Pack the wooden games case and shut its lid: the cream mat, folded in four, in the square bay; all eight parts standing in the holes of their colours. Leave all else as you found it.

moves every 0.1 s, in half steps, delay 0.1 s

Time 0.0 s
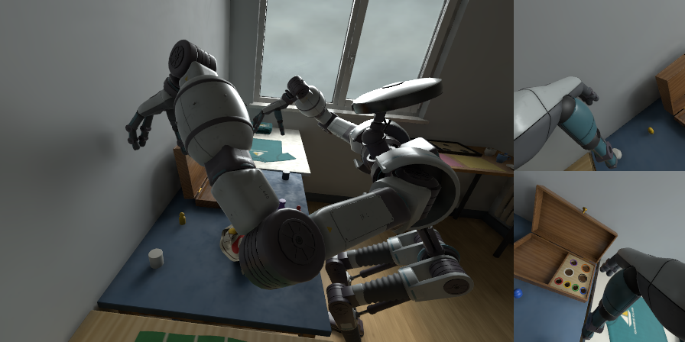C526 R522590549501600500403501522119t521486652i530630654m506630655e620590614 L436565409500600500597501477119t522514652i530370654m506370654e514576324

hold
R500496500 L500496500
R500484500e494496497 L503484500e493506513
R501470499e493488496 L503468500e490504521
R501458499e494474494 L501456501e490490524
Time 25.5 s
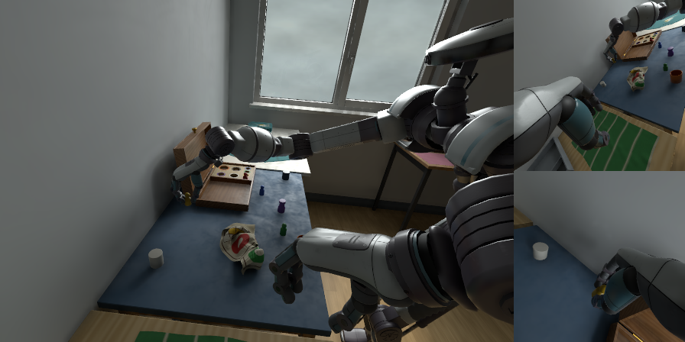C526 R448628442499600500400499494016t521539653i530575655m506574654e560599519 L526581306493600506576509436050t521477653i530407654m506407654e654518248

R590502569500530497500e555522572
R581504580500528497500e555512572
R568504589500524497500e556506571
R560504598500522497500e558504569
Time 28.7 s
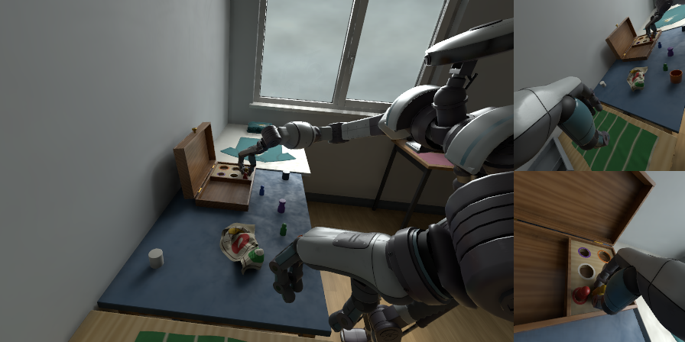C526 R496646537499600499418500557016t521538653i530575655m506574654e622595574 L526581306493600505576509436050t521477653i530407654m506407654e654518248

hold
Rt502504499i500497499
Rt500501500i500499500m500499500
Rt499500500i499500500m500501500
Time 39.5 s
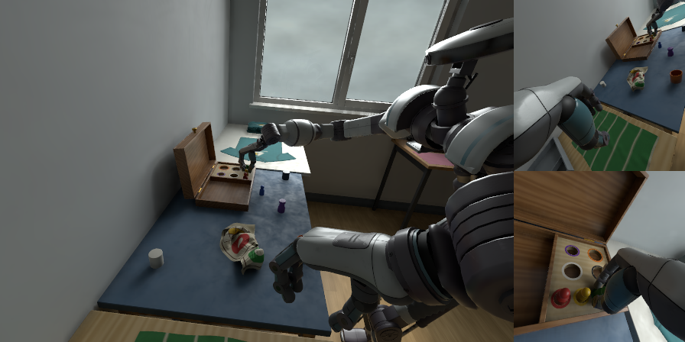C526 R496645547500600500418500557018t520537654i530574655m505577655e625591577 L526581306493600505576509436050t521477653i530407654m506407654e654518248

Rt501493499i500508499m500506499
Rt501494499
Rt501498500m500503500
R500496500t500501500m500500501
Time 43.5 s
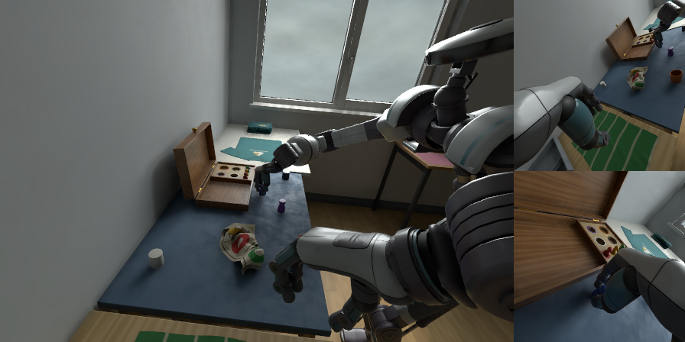C526 R516650498500600500450500586016t522538654i530576655m505573655e604604562 L526581306493600505576509436050t521477653i530407654m506407654e654518248

hold
R500496500t500508498i500495499m500496499
R500472500
R500444500
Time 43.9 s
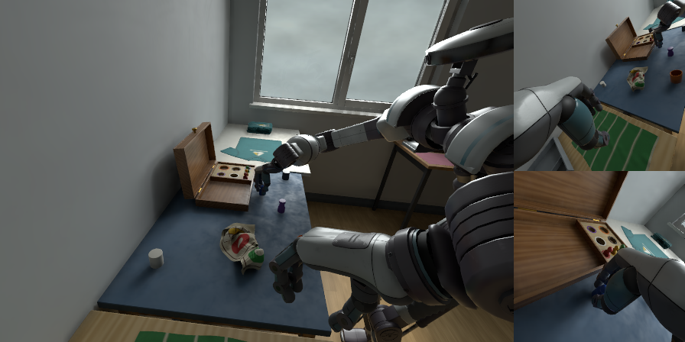C526 R516649498500600500450500586015t522539653i530576654m506574655e604604562 L526581306493600505576509436050t521477653i530407654m506407654e654518248

R500420503e481472507
R498410504501498499500e474450516
R494422517501488499500t500507499e489434532
R488448536500476500500e521436546
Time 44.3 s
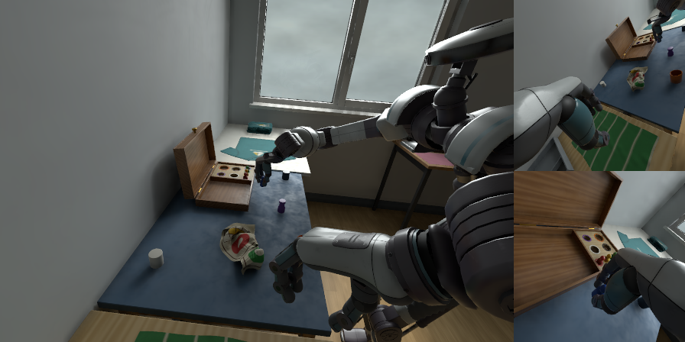C526 R516633499499600500448500586015t522539653i530576655m506574655e600594565 L526581306493600505576509436050t521477653i530407654m506407654e654518248

R485476553499466499500t501508498
R486492558499462499500
R483500558500462500500
R483502555499462501500
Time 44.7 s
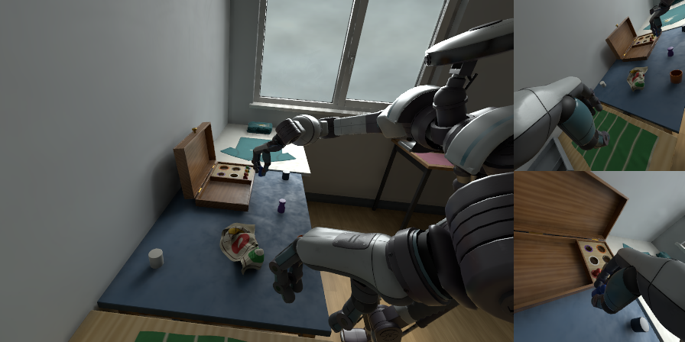C526 R513628508501600500432500574015t522539653i530576655m506574655e608586573 L526581306493600505576509436050t521477653i530407654m506407654e654518248

R483500555499462501500
R483500558499462501500
R484502559499462501500
R483502558499462501500
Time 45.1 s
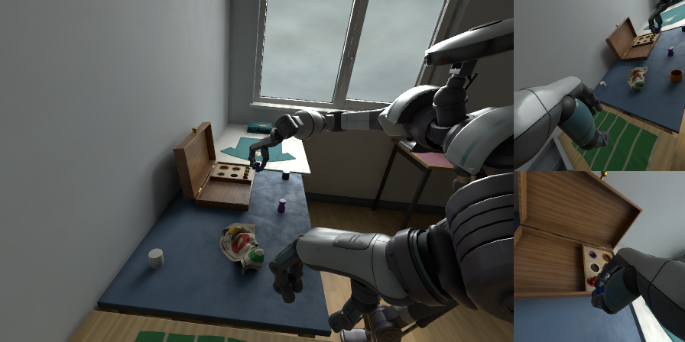C526 R509628520501600500413501550015t522539653i530576655m506574655e623576582 L526581306493600506576509436050t521477653i530407654m506407654e654518248

R483502558499462501500e550458524
R483502558499462501500e543458519
R483502558499462501500
R483502558499462501500
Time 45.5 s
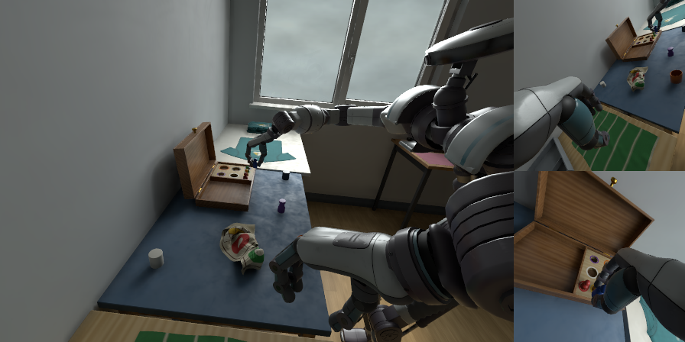C526 R506628532501600500403501525015t522539653i530576655m506574655e631568585 L526581306493600506576509436050t521477653i530407654m506407654e654518248

R483502558499462501500
R483502558499462501500
R483502558499464501500
R484502556499464501500
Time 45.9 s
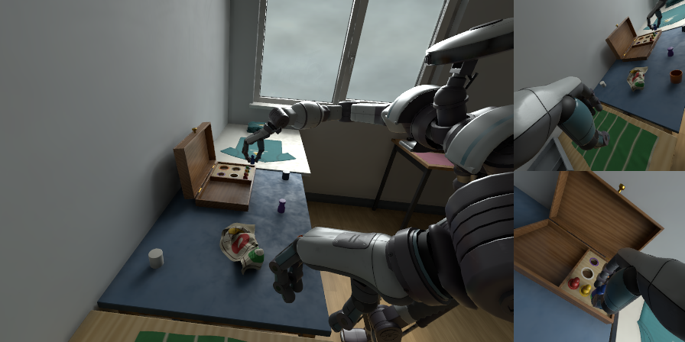C526 R503628544501600500400501497015t522539653i530576655m506574655e635565587 L526581306493600506576509436050t521477653i530407654m506407654e654518248

R484502556500464500500
R483502555501464501500
R486522544501470501500
R489550529500480500500
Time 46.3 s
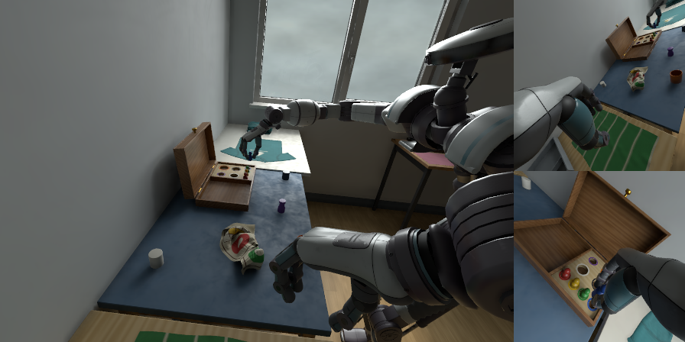C526 R499628555500600500404500472015t522539653i530576655m506574655e633565587 L526581306493600505576509436050t521477653i530407654m506407654e654518248

R497566514500490500500
R500562506
R500540500t500507499m500497498e496506498
R500516497500500500500t500505499i499497499
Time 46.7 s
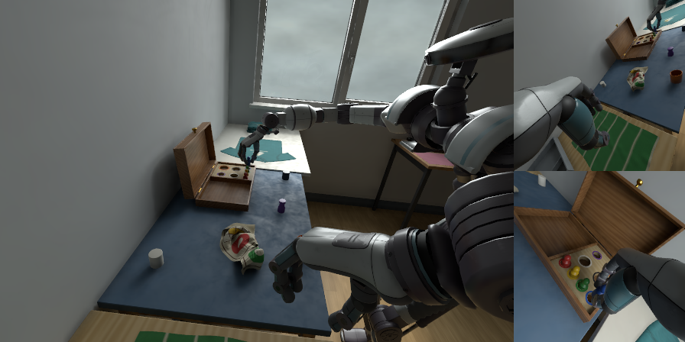C526 R499640558500600500406500466015t522539653i530576655m506574655e632569585 L526581306493600505576509436050t521477653i530407654m506407654e654518248

R500500500
hold
Ri500497499
hold
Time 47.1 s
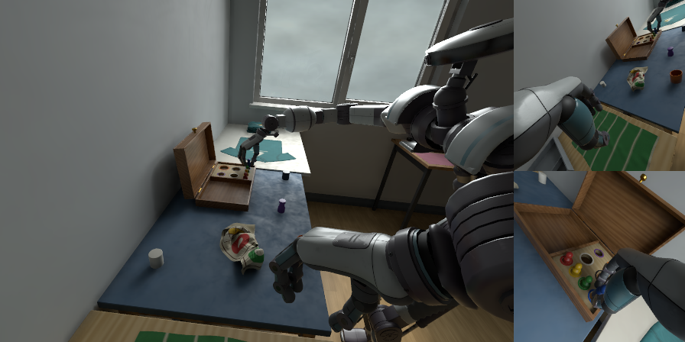C526 R499641558500600500406500466015t522539654i529576655m506573654e632569586 L526581306493600505576509436050t521477653i530407654m506407654e654518248

hold
R497508500
R496518501
R497524500
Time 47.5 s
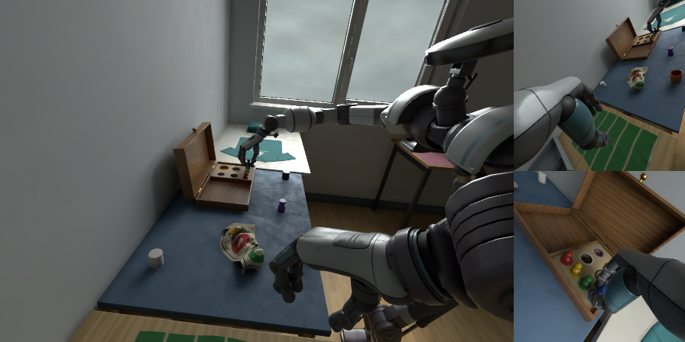C526 R498642558500600500406500466015t522539654i530576655m506573654e632569585 L526581306493600505576509436050t521477653i530407654m506407654e654518248

R500522500
hold
hold
hold
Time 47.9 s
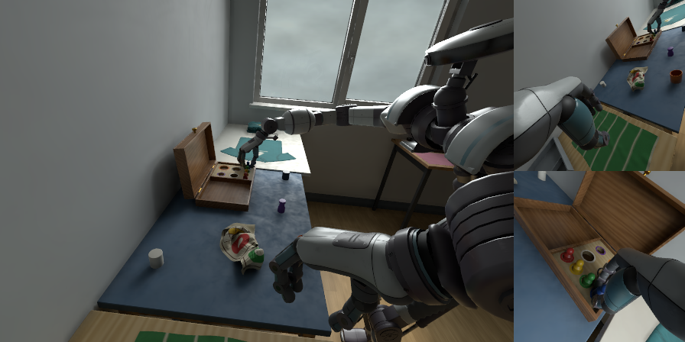C526 R498645558500600500406500466015t522539654i530576655m506573654e631571585 L526581306493600505576509436050t521477653i530407654m506407654e654518248

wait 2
Rt500507498i500496499
Rt500503500i500498500m500499500
Rt500499500i499500500m500499500
Ri500501500m500501500
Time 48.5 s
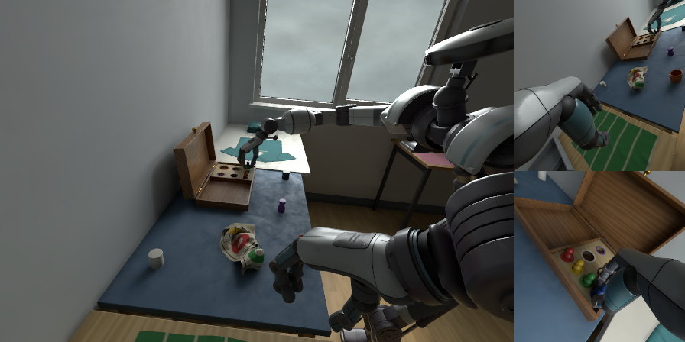C526 R498645558500600500406500466015t522539654i530577655m505574654e631571585 L526581306493600505576509436050t521477653i530407654m506407654e654518248

Rt500499500
Rt500499500i500501500m500501500
Rt500498500i500501500m500501500
Rt500494500i500505500m500506500
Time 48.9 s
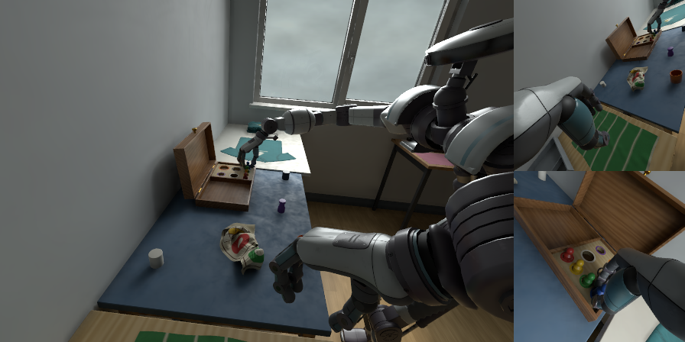C526 R498645558500600500406500466018t522538654i530578655m505575655e631571585 L526581306493600505576509436050t521477653i530407654m506407654e654518248

Rt499493500i500506500m500509500
Rt499493500m500507500
R499502501m500503500
R499486501
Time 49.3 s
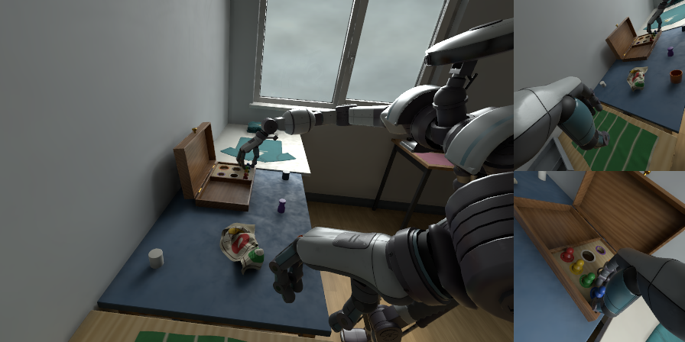C526 R498645558500600500406500466030t521532653i530583655m505583655e631571585 L526581306493600505576509436050t521477653i530407654m506407654e654518248

R500458500i500501500
R497432489t500495500i500504500m500503500
R491420467t500495500i500507500m500507500
R482436437t500493500i500509500m500510500
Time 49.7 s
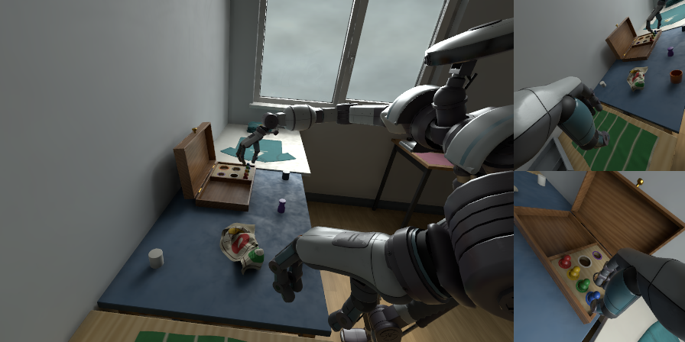C526 R498636556500600500406500466036t521529653i530586655m505584655e632569586 L526581306493600505576509436050t521477653i530407654m506407654e654518248

R473466410t500491500i500510500m501511500
R467494393i500508500m501508500e447522482
R466502389i500504500m500505500e444524479
R467498390
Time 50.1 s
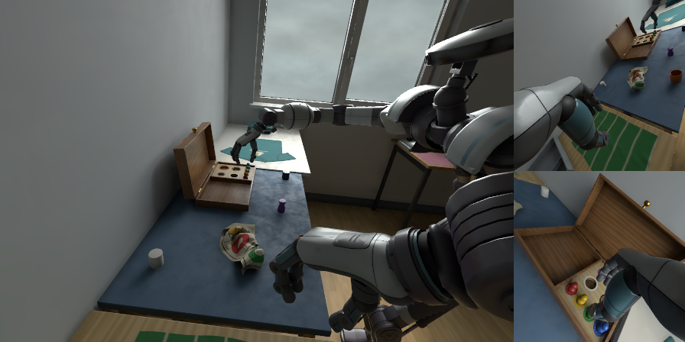C526 R491630535500600500406500466057t521519653i530597655m506597655e621572582 L526581306493600505576509436050t521477653i530407654m506407654e654518248

R470498390
R470498390
R469500389
R467500390e433526462
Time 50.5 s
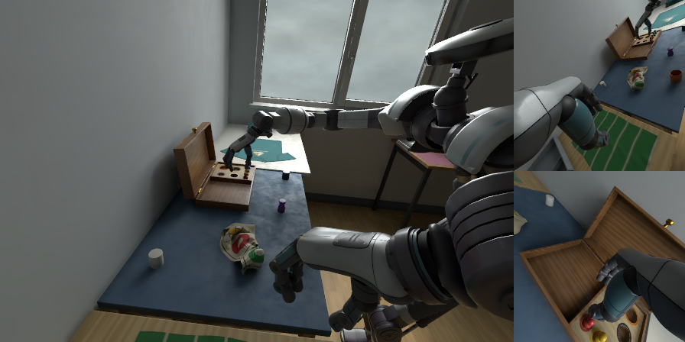C526 R485630512501600500406500466058t521519653i530597655m506598655e608579575 L526581306493600505576509436050t521477653i530407654m506407654e654518248

R469500392
R469498392
R469498389
R469498389
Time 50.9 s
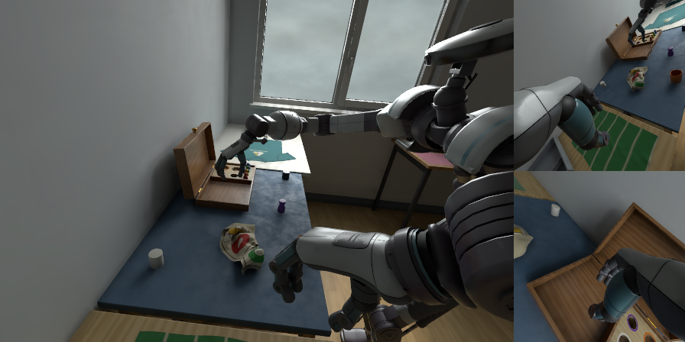C526 R479630492501600500406500466058t521519653i530597655m506598655e598583568 L526581306493600505576509436050t521477653i530407654m506407654e654518248

R469502389e431520442
R467500390e432518437
R466498392e432514435
R464500393
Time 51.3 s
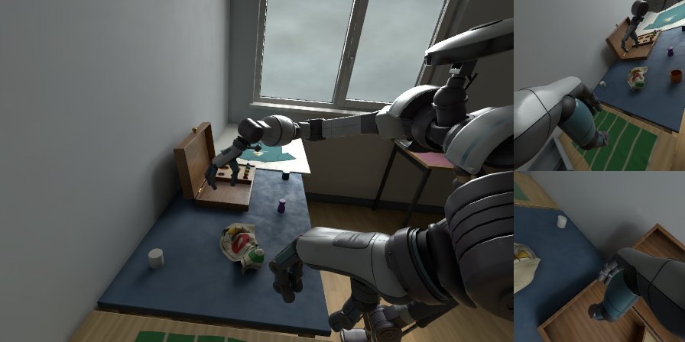C526 R471630466501600500406501466058t521519653i530597655m506598655e579589552 L526581306493600505576509436050t521477653i530407654m506407654e654518248

R462500393
R459498393
R457500394e438506418
R454500397e440500414
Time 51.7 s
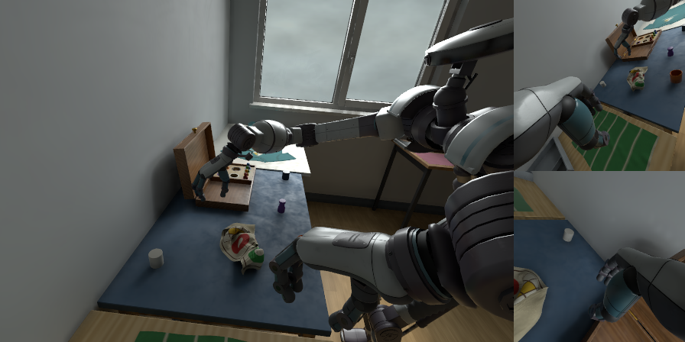C526 R463630444501600500406501466058t521519653i530597655m506598655e565591535 L526581306493600505576509436050t521477653i530407654m506407654e654518248

R450498398e443498411
R447500398e446496405
R447500398e449494403
R446500400e454490400
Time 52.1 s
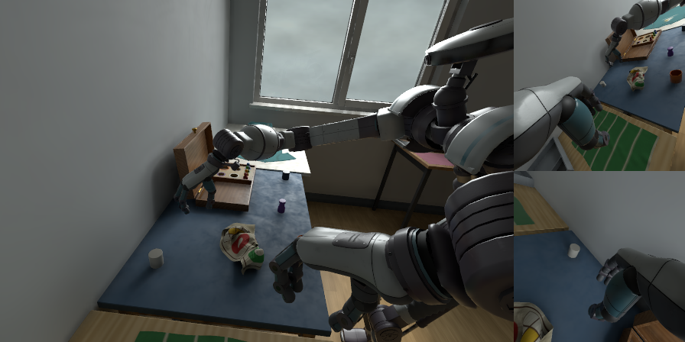C526 R453630426501600500406501466058t521519653i530597655m506598655e556590520 L526581306493600505576509436050t521477653i530407654m506407654e654518248

R446500400e457488397
R446498400e460484394
R447500398e466480392
R447502401
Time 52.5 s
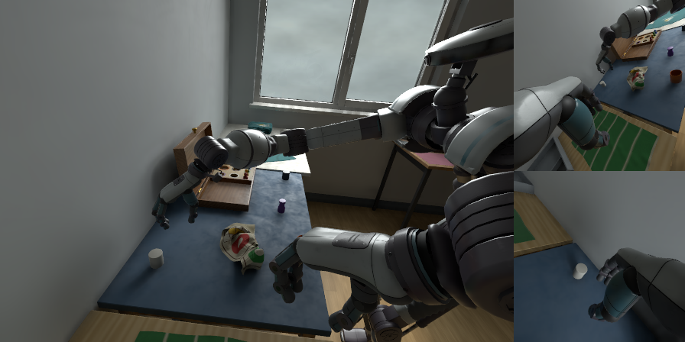C526 R440630402501600500406501466058t521519653i530597655m506598655e545586492 L526581306493600505576509436050t521477653i530407654m506407654e654518248

R447510404
R457526423
R474542453
R489542483
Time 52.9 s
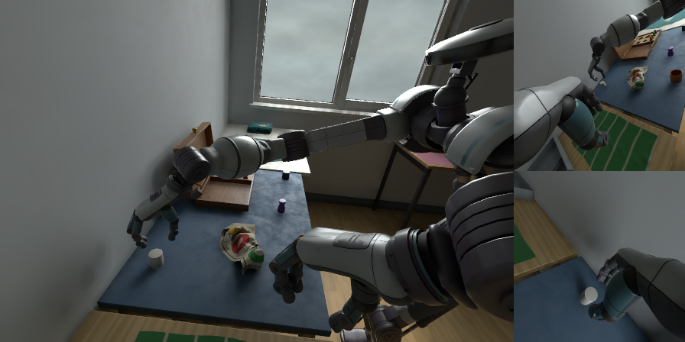C526 R432633387501600500406501466058t521519653i530597655m506598655e542583474 L526581305493600505576509436050t521477653i530407654m506407654e654518248

R496524498
hold
hold
hold
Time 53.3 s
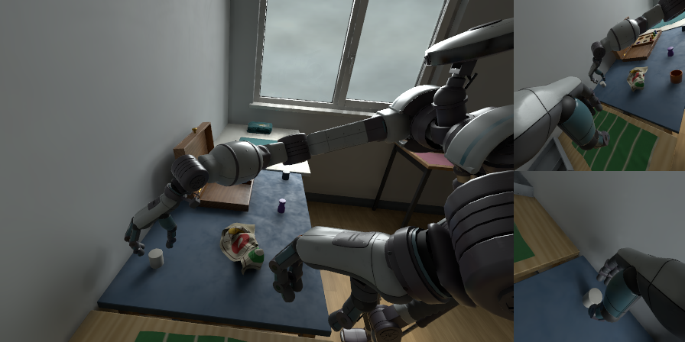C526 R431637386500600500406500466058t521519653i530597655m506598655e542585470 L526581306493600505576509436050t521477653i530407654m506407654e654518248

hold
hold
hold
R497516500
R496532498t500503500i500498500m500498500
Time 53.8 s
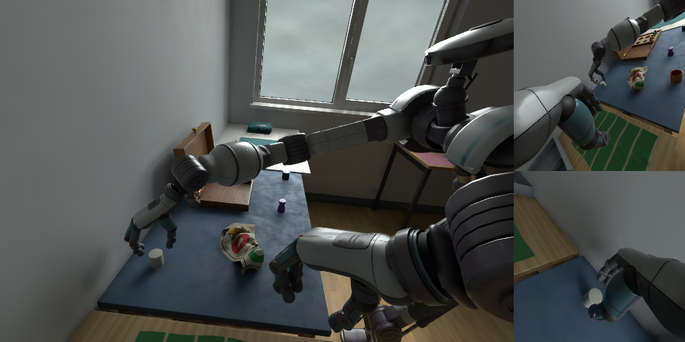C526 R431637386500600500406500466058t521519653i530597655m506598655e542585470 L526581306493600505576509436050t521477653i530407654m506407654e654518248

R499542499t500507500i500494500m500495500
R499534499m500495500
R500522500i500494500m500495500
Rt500504500i500494500m500495500
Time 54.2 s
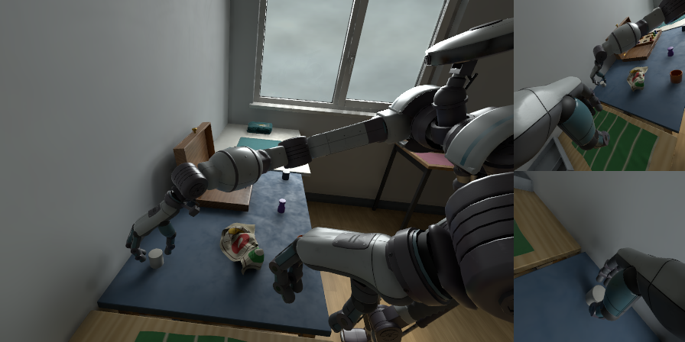C526 R431644386500600500406500466049t521524653i530593655m506594655e543588468 L526581306493600505576509436050t521477653i530407654m506407654e654518248

Ri500494500m500495500
Rt500504500i500494500m500495500
Rt500504500i500494500m500495500
R500502500t500504500i500494500m500495500
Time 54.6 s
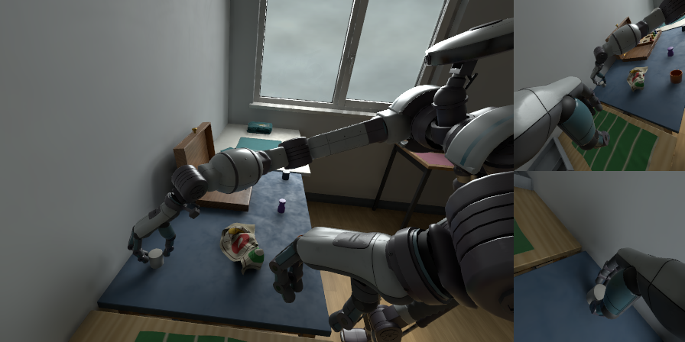C526 R431645386500600500406500466038t521528653i530586655m506588655e544588468 L526581306493600505576509436050t521477653i530407654m506407654e654518248

Rt500499500i500499500m500495500
Rt500501500i500497500m500499500
Rt501507498i500494498m500499499
Rt501513498i500491498m500498499
R500496500i500492498
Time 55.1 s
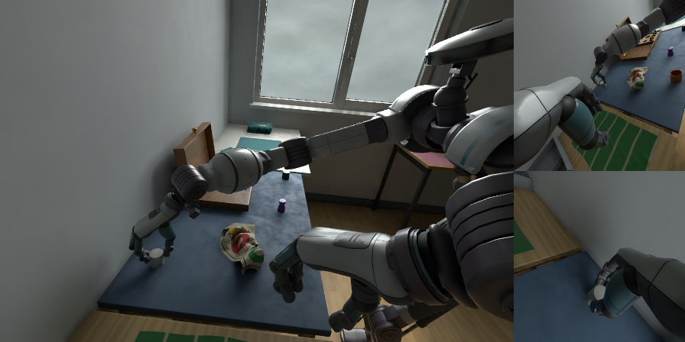C526 R431645386500600500406500466034t521528653i530582655m506584655e544588468 L526581306493600505576509436050t521477653i530407654m506407654e654518248

R500470500t501512498e493482510
R500440500m501497499
R501410504i499492498
R507402516m500496499
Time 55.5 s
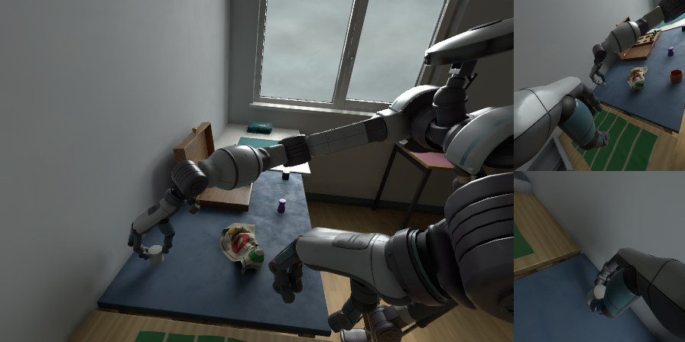C526 R431639386500600500406500466032t521530653i530582655m506584655e542585470 L526581306493600505576509436050t521477653i530407654m506407654e654518248

R522420543500504500500t501512498i499491498
R539454573500508500500t501514497i500490497e507500598
R550484596500508497500t501515496m501496498e520516616
R553494605500508497500e527520615
